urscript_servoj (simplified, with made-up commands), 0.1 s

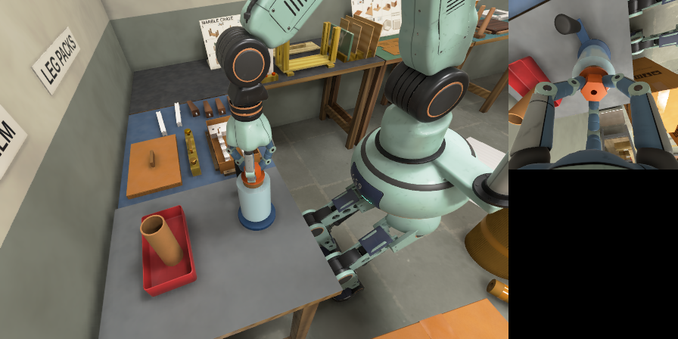R joints 0 4 118 -1 46 -131, 379 0 182, 1 -1 -100, -66 75 -1, 28, tips 0 -21 146, 21 11 146, -18 11 146. Torso joints 145. Base. Camera 466 388 578, -17 -69 -71, -95 30 -7
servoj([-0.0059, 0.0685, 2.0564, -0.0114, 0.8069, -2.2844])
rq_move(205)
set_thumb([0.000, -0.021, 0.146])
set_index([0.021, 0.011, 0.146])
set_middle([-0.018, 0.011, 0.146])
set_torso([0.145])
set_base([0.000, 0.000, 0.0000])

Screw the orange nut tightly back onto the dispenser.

servoj([-0.0034, 0.0728, 2.0633, -0.0066, 0.7972, -1.9849])
rq_move(232)
set_thumb([0.000, 0.010, 0.127])
set_index([-0.017, -0.010, 0.118])
set_middle([0.017, -0.010, 0.119])
